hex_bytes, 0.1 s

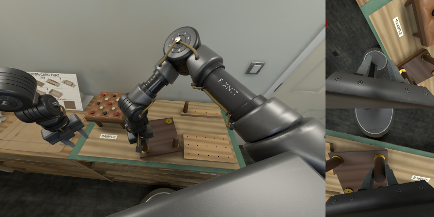R -103 571 257, 0 100 0, -94 0 -35, 30. L -366 460 221, 0 100 0, 71 0 70, 47. Base. Head -16 49. Camera 744, 0 75 66, 100 0 0

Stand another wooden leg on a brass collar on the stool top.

8017FA81E800800800FEE800800800800800800936800800800800800
